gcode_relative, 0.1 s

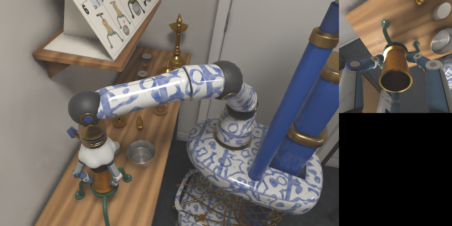R 352 458 157, 0 -1 -100, -65 -76 0, 57, tips 0 -37 146, 32 18 147, -30 18 146. Base. Camera 55 754 773, 26 -68 -69, -92 -40 5

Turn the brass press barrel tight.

G91 G1 X0.0 Y0.0 Z0.0 A0.0 B0.0 C0.0 S61.3
M100 (thumb) 0.0 1.1 1.0
M100 (index) -1.2 0.0 0.0
